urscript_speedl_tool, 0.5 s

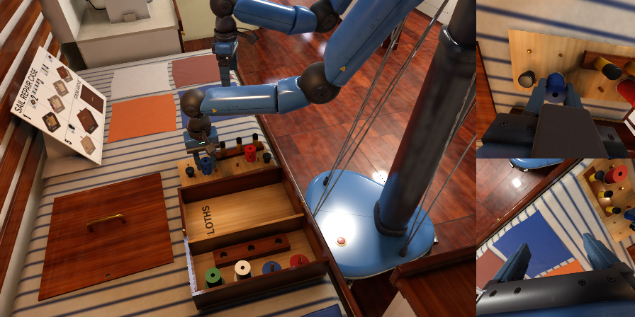R -63 548 953, 0 100 0, -21 0 -98, 94. L -146 707 707, 0 100 0, 97 0 23, 35. Base. Camera 1484, -5 70 71, 100 7 0

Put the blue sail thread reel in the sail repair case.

speedl(in_tool([0.000, 0.000, 0.000, 0.00, 0.00, 0.00]), a=5) # right
rq_move(0) # right
speedl(in_tool([0.000, 0.002, -0.029, 0.00, 0.00, 0.00]), a=5) # left
rq_move(175) # left
set_base([0.000, 0.000, 0.000])
